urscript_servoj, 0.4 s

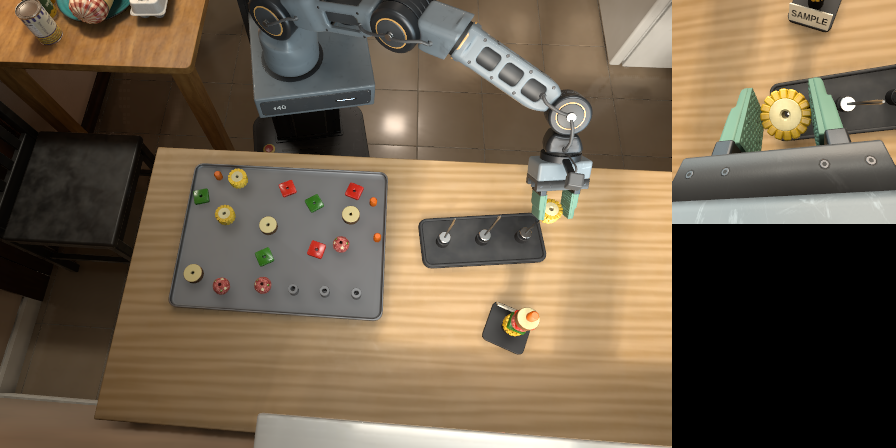R joints -50 62 42 -45 56 -106, 593 475 1025, 71 -5 -71, -8 -100 0, 43. Torso joints 522. Camera 882 50 1865, -35 1 -94, 12 99 -4
servoj([-0.8812, 1.0799, 0.7315, -0.7772, 0.9700, -1.8473])
rq_move(137)
set_torso([0.522])

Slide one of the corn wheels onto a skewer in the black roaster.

servoj([-0.8809, 1.1222, 0.7665, -0.8176, 0.9160, -1.7793])
rq_move(159)
